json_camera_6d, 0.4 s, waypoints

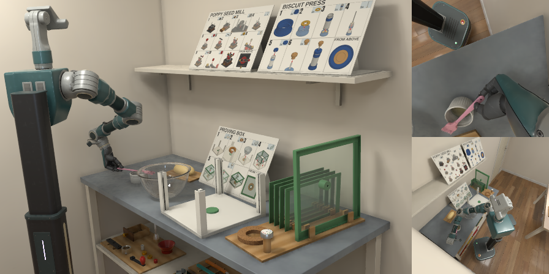R -447 165 2225, 86 46 -21, -36 86 37, 0, tips 15 37 124, 17 54 125, 7 44 65, -9 41 58, -21 40 53. Base. Camera 710, -5 -97 -23
{"arm": {"position": [-0.447, 0.165, 2.225], "rotation": [-0.352, 0.237, -0.905, -0.365, 0.856, 0.366], "gripper": 0.000, "thumb": [0.015, 0.037, 0.124], "index": [0.017, 0.054, 0.125], "middle": [0.007, 0.044, 0.065], "ring": [-0.009, 0.041, 0.058], "little": [-0.021, 0.040, 0.053]}, "base": [0.000, 0.000, 0.000]}

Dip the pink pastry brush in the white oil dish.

{"arm": {"position": [-0.440, 0.112, 2.209], "rotation": [-0.353, 0.236, -0.905, -0.365, 0.856, 0.366], "gripper": 0.000, "thumb": [0.016, 0.049, 0.120], "index": [0.018, 0.044, 0.121], "middle": [0.007, 0.044, 0.063], "ring": [-0.010, 0.041, 0.057], "little": [-0.021, 0.041, 0.052]}, "base": [0.000, 0.000, 0.000]}
